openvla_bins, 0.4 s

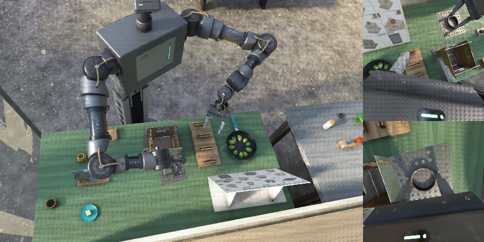R -54 252 1314, 16 42 89, 23 86 -45, 60. L 161 39 1307, -28 85 44, -94 -34 6, 70. Base. Camera 1460, 11 -47 -87

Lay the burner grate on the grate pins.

115 56 140 131 144 126 115 128 128 128 128 128 128 163 128 128 128
